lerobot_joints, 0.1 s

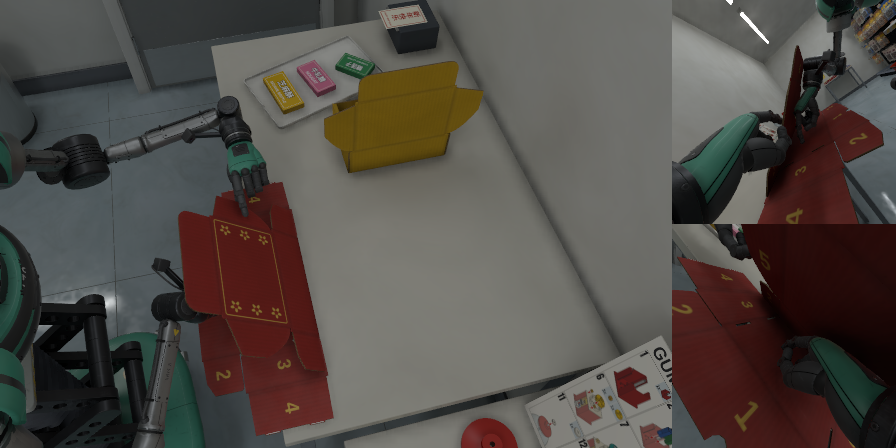R joints 33 33 -58 120 4 -69 49, 454 -11 780, 17 6 -98, 93 32 18, 0, tips 33 78 94, 30 107 123, 5 40 64, -10 38 59, -22 37 55. L joints 36 25 -6 66 106 -97 -89, 506 171 835, -2 -70 -72, 3 72 -70, 0, tips 33 -75 98, 27 -113 120, 6 -40 64, -10 -37 58, -22 -38 55. Torso joints 219. Base. Camera 450 -546 1842, 18 51 -84, 94 -33 0
{"right_j1.pos": 33.3, "right_j2.pos": 32.9, "right_j3.pos": -57.8, "right_j4.pos": 119.9, "right_j5.pos": 4.3, "right_j6.pos": -68.9, "right_j7.pos": 49.2, "right_grip.pos": 0, "right_thumb_x.pos": 32.9, "right_thumb_y.pos": 78.2, "right_thumb_z.pos": 94.0, "right_index_x.pos": 29.6, "right_index_y.pos": 106.8, "right_index_z.pos": 122.5, "right_middle_x.pos": 5.4, "right_middle_y.pos": 40.0, "right_middle_z.pos": 63.6, "right_ring_x.pos": -9.8, "right_ring_y.pos": 37.8, "right_ring_z.pos": 58.7, "right_little_x.pos": -22.1, "right_little_y.pos": 37.3, "right_little_z.pos": 55.0, "left_j1.pos": 36.2, "left_j2.pos": 25.0, "left_j3.pos": -6.4, "left_j4.pos": 65.8, "left_j5.pos": 106.5, "left_j6.pos": -97.0, "left_j7.pos": -88.5, "left_grip.pos": 0, "left_thumb_x.pos": 32.5, "left_thumb_y.pos": -75.3, "left_thumb_z.pos": 97.9, "left_index_x.pos": 27.0, "left_index_y.pos": -113.0, "left_index_z.pos": 119.6, "left_middle_x.pos": 5.8, "left_middle_y.pos": -39.8, "left_middle_z.pos": 64.2, "left_ring_x.pos": -10.1, "left_ring_y.pos": -37.4, "left_ring_z.pos": 58.3, "left_little_x.pos": -22.0, "left_little_y.pos": -37.6, "left_little_z.pos": 54.8, "t1.pos": 218.9, "forward.pos": 0.0, "left.pos": 0.0, "turn_left.pos": 0.0}

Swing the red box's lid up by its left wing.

{"right_j1.pos": 34.3, "right_j2.pos": 32.0, "right_j3.pos": -58.2, "right_j4.pos": 117.8, "right_j5.pos": 6.9, "right_j6.pos": -70.2, "right_j7.pos": 47.5, "right_grip.pos": 0, "right_thumb_x.pos": 33.1, "right_thumb_y.pos": 78.3, "right_thumb_z.pos": 94.6, "right_index_x.pos": 29.6, "right_index_y.pos": 99.4, "right_index_z.pos": 124.6, "right_middle_x.pos": 5.4, "right_middle_y.pos": 40.2, "right_middle_z.pos": 64.1, "right_ring_x.pos": -9.8, "right_ring_y.pos": 37.8, "right_ring_z.pos": 58.6, "right_little_x.pos": -21.9, "right_little_y.pos": 37.3, "right_little_z.pos": 54.9, "left_j1.pos": 42.6, "left_j2.pos": 21.6, "left_j3.pos": -5.9, "left_j4.pos": 56.4, "left_j5.pos": 107.7, "left_j6.pos": -97.1, "left_j7.pos": -90.7, "left_grip.pos": 0, "left_thumb_x.pos": 32.5, "left_thumb_y.pos": -80.3, "left_thumb_z.pos": 90.9, "left_index_x.pos": 31.0, "left_index_y.pos": -110.0, "left_index_z.pos": 121.6, "left_middle_x.pos": 5.8, "left_middle_y.pos": -39.9, "left_middle_z.pos": 64.1, "left_ring_x.pos": -10.2, "left_ring_y.pos": -37.5, "left_ring_z.pos": 58.2, "left_little_x.pos": -21.2, "left_little_y.pos": -37.0, "left_little_z.pos": 55.4, "t1.pos": 218.4, "forward.pos": 0.0, "left.pos": -0.1, "turn_left.pos": 0.0}
